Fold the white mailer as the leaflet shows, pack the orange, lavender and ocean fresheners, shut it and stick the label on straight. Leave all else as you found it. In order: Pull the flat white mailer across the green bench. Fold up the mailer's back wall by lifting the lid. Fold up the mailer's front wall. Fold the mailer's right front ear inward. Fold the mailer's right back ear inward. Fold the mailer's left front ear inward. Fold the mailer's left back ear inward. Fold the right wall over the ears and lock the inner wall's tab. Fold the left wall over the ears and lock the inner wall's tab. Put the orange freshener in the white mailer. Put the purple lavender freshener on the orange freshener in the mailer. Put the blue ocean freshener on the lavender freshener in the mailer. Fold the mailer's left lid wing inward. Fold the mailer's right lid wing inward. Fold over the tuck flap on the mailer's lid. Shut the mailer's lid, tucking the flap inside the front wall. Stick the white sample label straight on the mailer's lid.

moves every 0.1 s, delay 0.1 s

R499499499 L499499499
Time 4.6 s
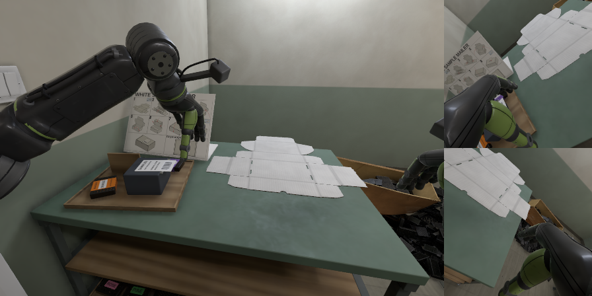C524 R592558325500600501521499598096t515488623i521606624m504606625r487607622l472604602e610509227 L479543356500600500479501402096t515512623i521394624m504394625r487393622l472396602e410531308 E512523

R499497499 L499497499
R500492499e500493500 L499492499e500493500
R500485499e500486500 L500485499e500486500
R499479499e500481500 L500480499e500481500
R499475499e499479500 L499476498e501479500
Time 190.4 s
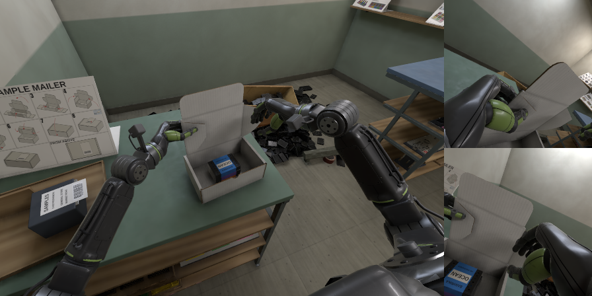C545 R526590368455587522463460584025t515526624i521565625m504566625r488567621l473568609e596602287 L473595368588519542543503410002t521460622i520443625m505443626r488441620l474444609e418614258 E480545

R518484536485495503500t501509498i500496499m500498499
R512486539485495503500t501512497i500494499m500497500
R501490542485495503500t500498501i500503501m500501501
R490495542485496503500t499493502m500502501
R484498540487497502500i500506501 L501515499
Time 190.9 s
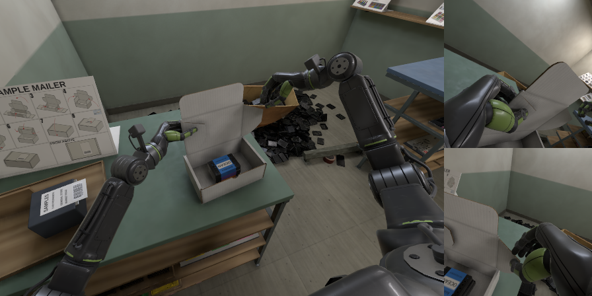C545 R532583388449586491455483588013t516535623i521561625m504563625r488566621l473568609e589586308 L473595368588519542543503410002t521460622i520443625m505443626r488441620l474444609e418614257 E480545

R481499538489497501500
R482508532492498500500
R485520525
R491532516
R496539507t500499500i500501500m500501500r500501500l500501500
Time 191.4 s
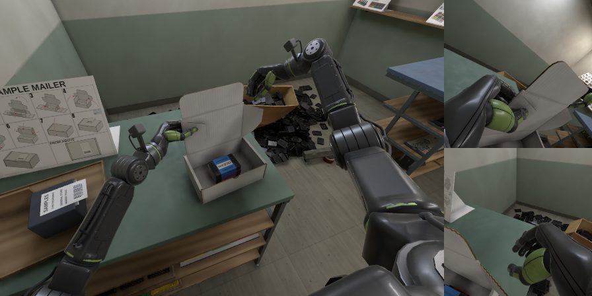C545 R523588404448582475451496587022t515528624i521565625m504565625r488566621l473568609e569573325 L473595368588519542543503410002t521460622i520443625m505443626r488441620l474444609e418614257 E480545

R500532499501497499500t500494500i500506500m500506500r500505500l500505500
R501514494501492499500
R502502492502489498500i500504500r500504500
R502499491502487498500t500499500m500501500r500501500
R501500491500490499500t500492500i500507500m500507500r500508500l500508500
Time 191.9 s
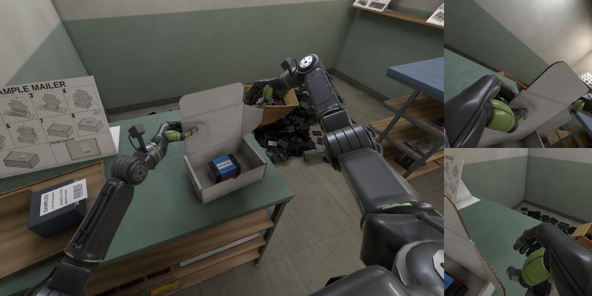C545 R524599402454583470440496580033t515523624i521571625m504571625r488571621l473573609e565574325 L473595368588519542543503410002t521460622i520443625m505443626r488441620l474444609e418614257 E480545

R500499492m500507500
R500500492499500500500i500506500
R501500491499500501500
R501500493499500501500
hold
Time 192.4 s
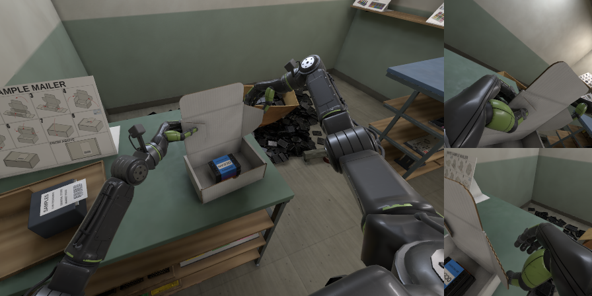C545 R525599398455583466436496576047t515516624i521578625m504578625r488579621l473581609e566575325 L473595368588519542543503410002t521460622i520443625m505443626r488441620l474444609e418614257 E480545

R499499499
R499499499t501499500
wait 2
Rt501498501
hold
R499499500
Rt501499500
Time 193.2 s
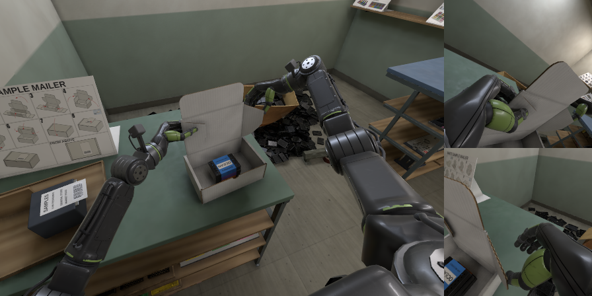C545 R525599398455583466436496576048t515515625i521578625m504578625r488579621l473581609e567576324 L473595368588519542543503410002t521460622i520443625m505443626r488441620l474444609e418614257 E480545

hold
hold
R499499496499500501500
R499500492t501495500i500505500m500505500r500505500l500504500
R497500489498498501500t501494499
R494499488498495502500t501493499l500504500
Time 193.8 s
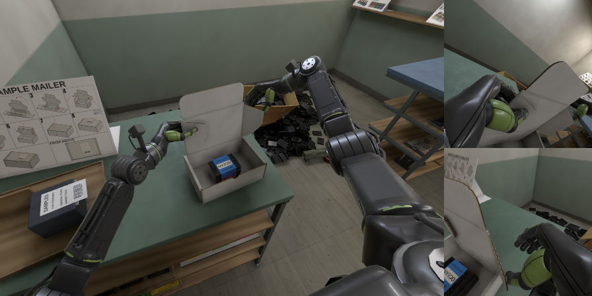C545 R524599396454582465436496577049t515515625i521579625m504579625r488580621l473582609e568578323 L473595368589519542543503410002t521460622i520443625m505443626r488441620l474444609e418614257 E480545

R493498487497494503500r500501500
R492497486497495503500t502495500
R487496483495498505500
R483494481493502507500t502503501i500495500m500495500r500495500l500495500
R486494486493505507500t502511500m500498500
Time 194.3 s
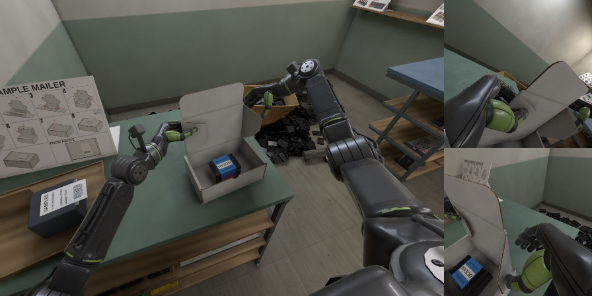C545 R520598389452577457430496572059t514509624i521583625m504583625r488583621l473586609e568581322 L473595368589519542543503410002t521460622i520443625m505443626r488441620l474444609e418614257 E480545

R490495492495507505500t503524498i500490499m500495499
R491496495495507504500t504535492i499485497m500492498
R491496495496507504500t503527494i500487498m500491498r500494500l500495500
R491496496497505503500t503523492i500487497m500491498r500493500l500493500
R491495497499503502500t502509498i500488498m500496500
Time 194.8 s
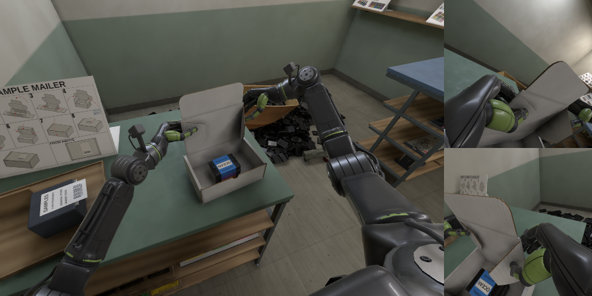C545 R514596384440567456439498579021t515536620i520571624m504573624r488578622l473580609e570589317 L473595368588519542543503410002t521460622i520443625m505443626r488441620l474444609e418614257 E480545

R490494497500503501500t501504499m500495500r500493500l500493500
R490494497t502503500i500487498m500496501r500493500l500493500
R491495497500501500500t504513495i500486497m500494499r500495500
R493497498500501500500t504515494
R494498499500501501500t504516494i500488497m500494499r500496500l500496500
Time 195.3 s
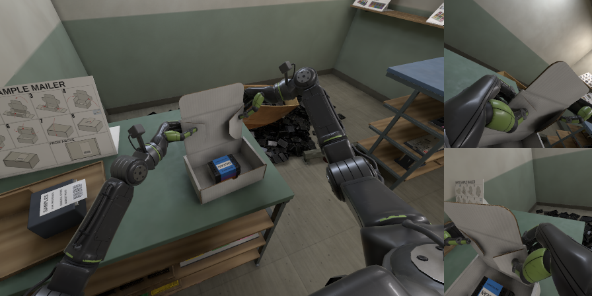C545 R510594384437566459444498583008t514540620i520562623m504565624r488566622l473568609e570591316 L473595367589519542543503410002t521460622i520443625m505443626r488441620l474444609e418614257 E480545

R494497500501501501500t503511496r500495500l500495500
R493497499501501500500t502508498i501492498r500495500
R493497498500501500500t503510497i501490497m500498500r500496500l500497500
R493498498500502501500t504518492i500487495m500496499
R494498499501503501500t505519491i500486495
